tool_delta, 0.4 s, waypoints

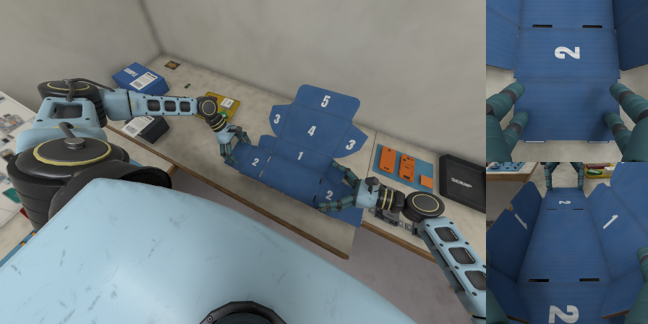R 287 529 182, -77 47 43, 49 0 87, 112, tips 19 -83 121, 19 78 124, -19 81 122, -19 -83 121. L -16 574 344, 50 82 -28, -48 0 -88, 90, tips 19 53 131, 19 -53 131, -19 -53 131, -19 53 131. Base. Head 29 63. Camera 600, 0 89 46, 100 0 0

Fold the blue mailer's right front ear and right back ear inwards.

R491500507500500500500t500503501i500497500m500494502r500505502 L494501510500501499501t500500500i500500500m500495499r500501501 B500500500
